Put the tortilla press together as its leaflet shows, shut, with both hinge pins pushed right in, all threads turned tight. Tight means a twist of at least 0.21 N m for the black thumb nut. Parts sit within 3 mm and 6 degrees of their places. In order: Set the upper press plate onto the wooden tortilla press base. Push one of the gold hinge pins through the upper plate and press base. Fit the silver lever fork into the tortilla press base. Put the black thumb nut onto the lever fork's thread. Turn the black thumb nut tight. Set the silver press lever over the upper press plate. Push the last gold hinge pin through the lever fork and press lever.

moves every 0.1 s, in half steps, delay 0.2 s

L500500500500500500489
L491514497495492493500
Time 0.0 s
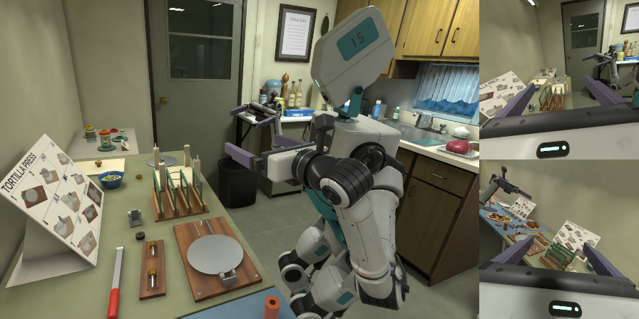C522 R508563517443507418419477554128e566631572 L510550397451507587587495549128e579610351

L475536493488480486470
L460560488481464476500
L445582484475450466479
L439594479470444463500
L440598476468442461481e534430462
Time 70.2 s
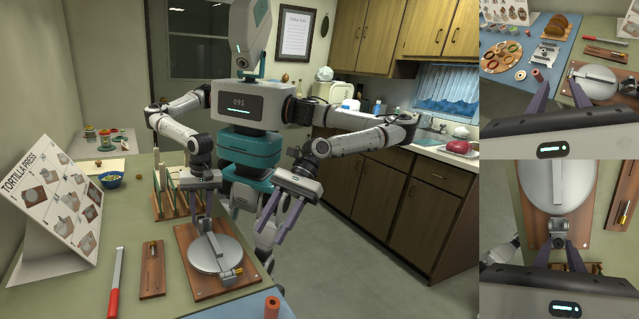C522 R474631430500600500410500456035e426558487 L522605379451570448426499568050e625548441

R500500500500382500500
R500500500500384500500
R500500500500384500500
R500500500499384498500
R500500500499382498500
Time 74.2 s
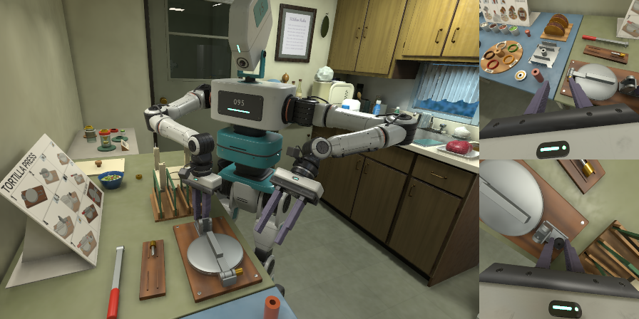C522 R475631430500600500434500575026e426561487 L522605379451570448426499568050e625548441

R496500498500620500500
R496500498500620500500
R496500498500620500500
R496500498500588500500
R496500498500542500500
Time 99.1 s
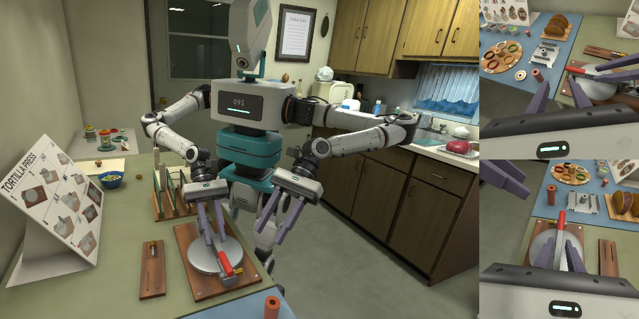C522 R490623393528570434408500461032e421568493 L522605379451570448426499568050e625547441

R477440513
R455440523500500500506 L496500501500500500497
R430444536 L474504508500496500500
R411450547500498500504 L450506515502492499500
R403452552502498499500e426468573 L421510523503486498500
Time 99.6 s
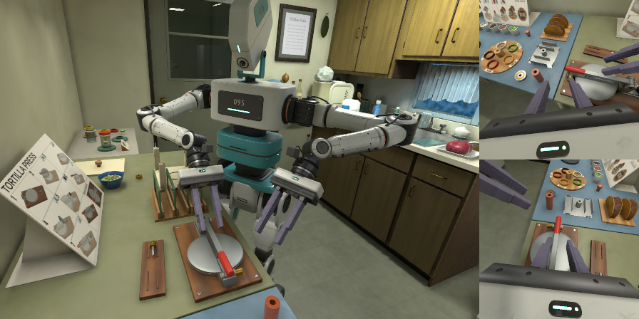C522 R485611395528570434408500462038e416562495 L522605379451570448427499568050e625547440

R401452553502500499504e434464574 L403516528506482498500
R403454552 L393518532506476498500
R403456552502500499503 L391518531506472498500e347504425
R402462555 L389520533509468499488e332506443
R401468558503502501500 L392520533509464499500e325512465
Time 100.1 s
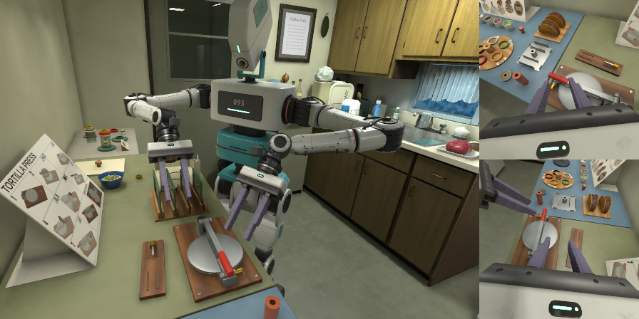C522 R457596411528570434408501461050e394552519 L497609387462573444416498554047e592548418

R402472562503506501500 L393522535511460498500e321518487
R403476564502506499500 L393524535512458497500e326516508
R403482567503506501500 L392526537512454497500
R403486567503508501500 L395526538512452497500
R414494562503510501500 L407522535512454499500
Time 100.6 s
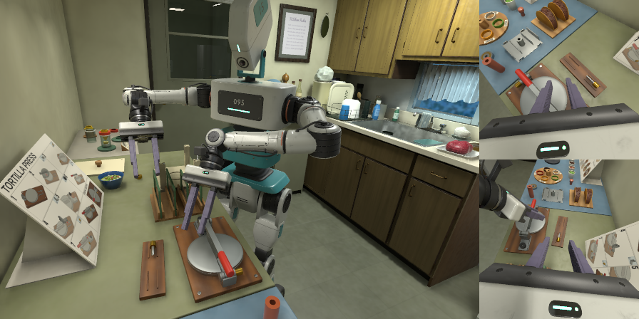C522 R432588426526571434407501464049e387550539 L471615394483579441403496523036e554551415

R423500558503510501500 L423520529512460499500
R425504556501514502500 L434518524509466499500
R420512560501522502500 L445514518507472500500
R419526563501532502500 L461510514504480499500
R423538560500540500500 L482506505
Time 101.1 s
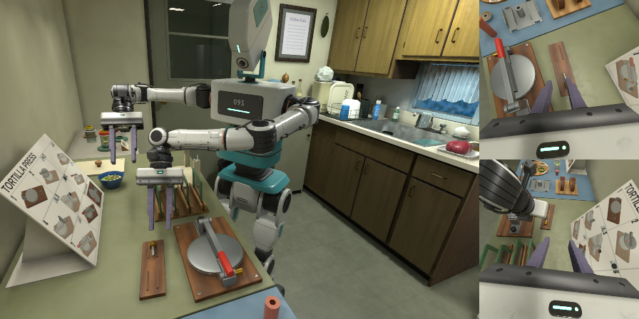C522 R409587443519572433403501474049e386549562 L447621403509586449402500481036e516556433

R429552559500548500500
R437560553499554503500
R451558546499552503500
R465546534498542501500
R479530519498528501500
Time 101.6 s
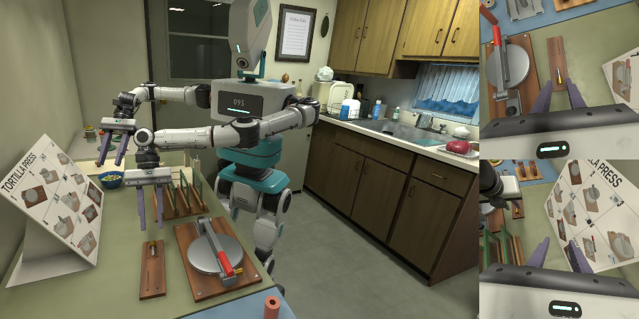C522 R388598460491572431401500514049e390550581 L442622405514587452404501472036e507557442

R491512508
R497504502
hold
hold
L501516494500500500492
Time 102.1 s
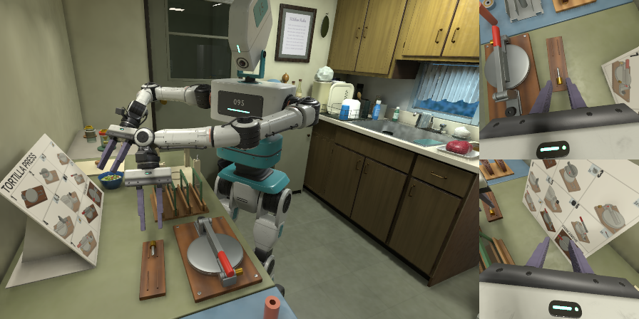C522 R383605465475571434406500535049e391550583 L442622405514586452404500472036e507557441

L503532491501500502489
L503538491
L503534491500500500500
L503530493
L501526494
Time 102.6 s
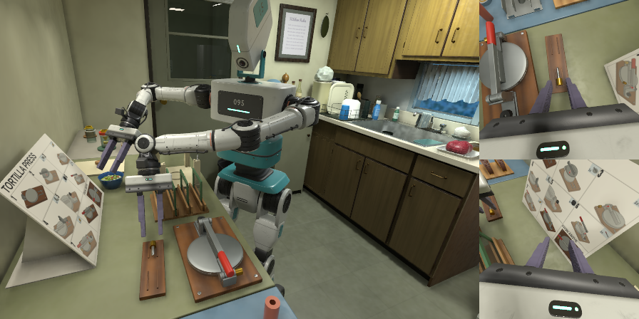C522 R383605464475571434406500535049e391550583 L443628403514587452404500472028e508560441

hold
L501504497
hold
L500500500500500500476
hold
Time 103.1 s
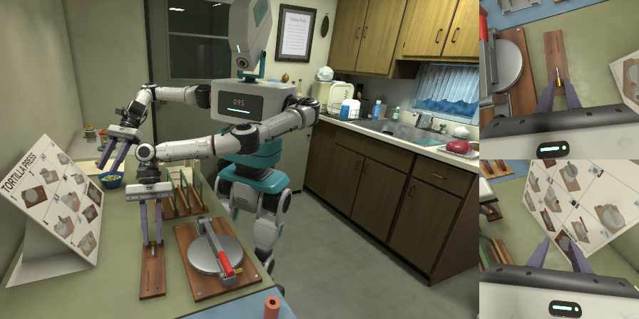C522 R383605464475571434406500535049e391550583 L443633402514587452404500472025e507562443

hold
hold
hold
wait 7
L503476501500502500500
L507454500501504502500
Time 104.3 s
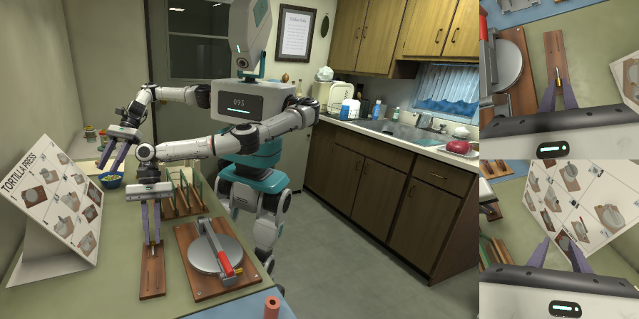C522 R383605464475571434406500535049e391550583 L443633402514587452404500472017e507562443

L519452499503514505500
L530462501507526510500
L543470502509534513500
L554474504512540514500
L559478508512546514500
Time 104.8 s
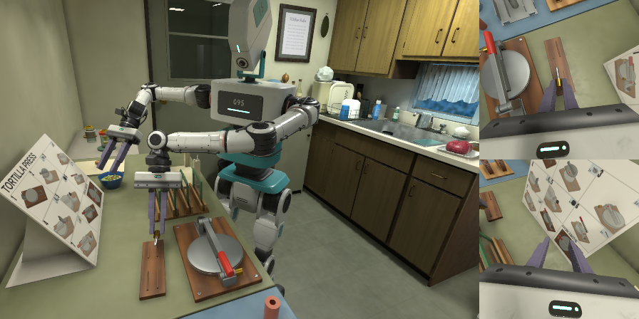C522 R383605464475571434406500535049e391550583 L449622402499589454401493490017e525557426

L568480514512554518500
L581482522515564521500
L593484533514568524500
L597490545515570526500
L596498555513568525500
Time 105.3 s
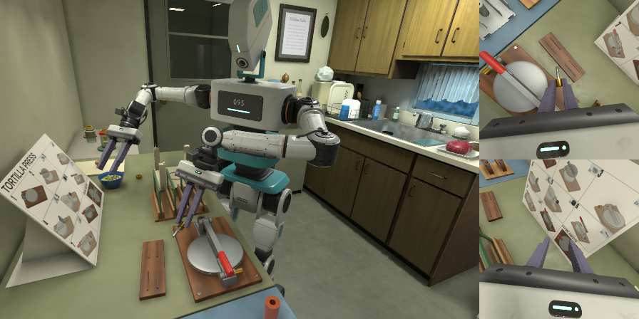C522 R383605464475571434406500535049e391550583 L467617406466590472409477535017e559557415

L593504562511564526500
L589508563510560525500
L576514554507552522500
L556520539507540517500
L524530517504524509500
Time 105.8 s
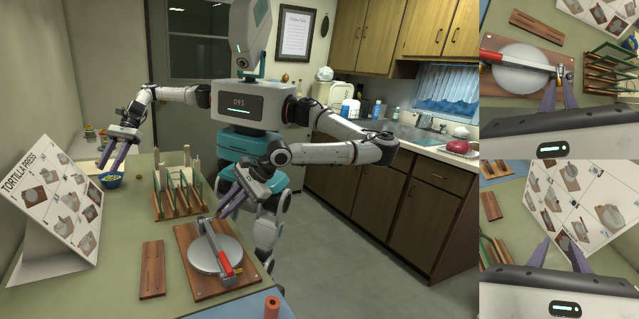C522 R383605465475571434406500535049e391550583 L492617422440579509451454574017e605559425

L501530502
L496518501500502500500
hold
hold
hold
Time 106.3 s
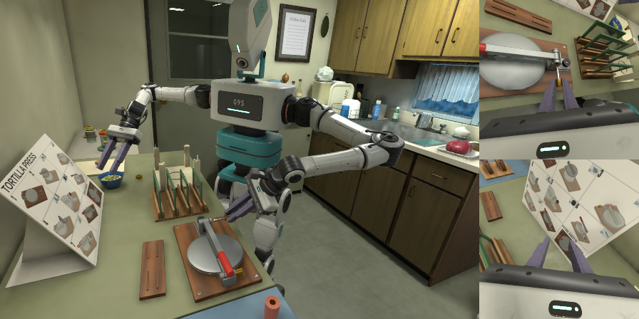C522 R383605464475571434406500535049e391550583 L497623425437575520466450580017e611560430

R500500500
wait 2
L499500498
L496500498500502500500
L492498496
L489498495500502500500e489494491
L489500495e490498492
